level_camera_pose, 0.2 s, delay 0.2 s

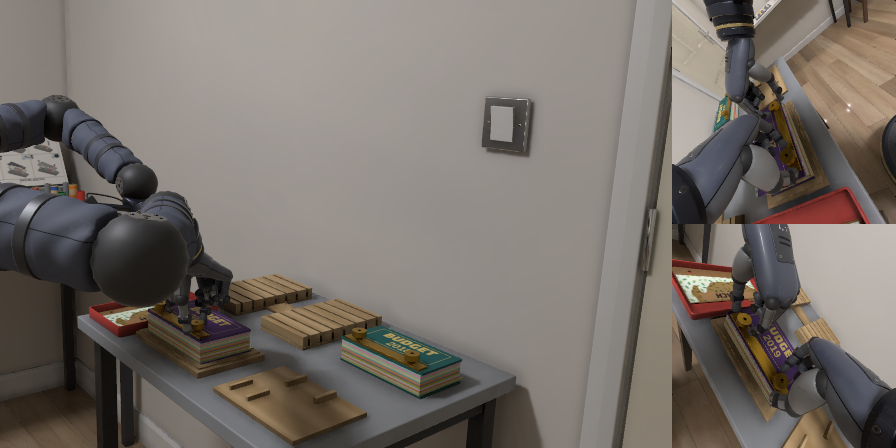R -212 406 1081, 0 100 -1, 35 1 94, 20, tips 15 23 125, 15 71 125, 7 44 69, -10 41 61, -22 40 55. L -290 406 1172, 0 100 1, -71 -1 71, 20, tips 15 -22 124, 15 -72 125, 7 -43 73, -10 -41 63, -22 -40 56. Base. Camera 482, 1 21 98, 100 -4 0
R447601520500600499535501594020t500500500i500500500m500500500r500500500l500500500 L428601543500600501429499571020t500500500i500500500m500500500r500500500l500500500 B500500500

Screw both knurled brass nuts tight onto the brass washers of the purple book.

R447601520500600500486500599021t500499500m499500505r500500504l501499504 L427602543499600500404499528020m500500502r500500503l501500502
